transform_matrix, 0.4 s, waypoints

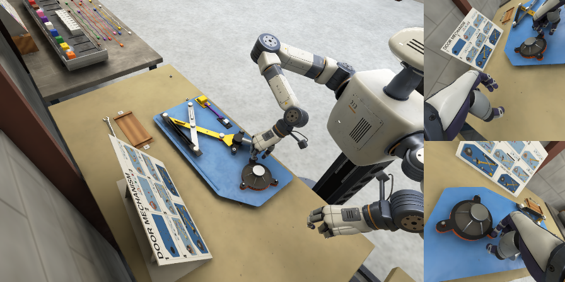R 466 -34 59, 0 0 -100, 100 1 0, 10, tips 15 26 124, 16 59 124, 7 44 74, -10 40 66, -22 39 59. L 420 299 163, 0 -1 -100, -91 42 0, 47, tips 15 -16 124, 24 -78 125, 6 -78 125, -10 -41 66, -21 -39 60. Base. Camera 837 440 826, -21 -60 -77, -97 25 6
right matrix: -0.013 1.000 0.003 0.466 1.000 0.013 -0.004 -0.034 -0.004 0.003 -1.000 0.059; gripper: 0.010; thumb: 0.015 0.026 0.124; index: 0.016 0.059 0.124; middle: 0.007 0.044 0.074; ring: -0.010 0.040 0.066; little: -0.022 0.039 0.059
left matrix: -0.425 -0.905 0.001 0.420 -0.905 0.425 -0.005 0.299 0.004 -0.003 -1.000 0.163; gripper: 0.047; thumb: 0.015 -0.016 0.124; index: 0.024 -0.078 0.125; middle: 0.006 -0.078 0.125; ring: -0.010 -0.041 0.066; little: -0.021 -0.039 0.060
base: 0.000 0.000 0.000

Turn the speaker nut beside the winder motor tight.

right matrix: -0.010 1.000 0.004 0.473 1.000 0.010 -0.003 -0.036 -0.003 0.004 -1.000 0.058; gripper: 0.017; thumb: 0.015 0.025 0.125; index: 0.014 0.074 0.127; middle: 0.006 0.043 0.074; ring: -0.010 0.040 0.065; little: -0.021 0.039 0.058
left matrix: -0.430 -0.903 -0.001 0.421 -0.903 0.430 -0.008 0.299 0.007 -0.003 -1.000 0.162
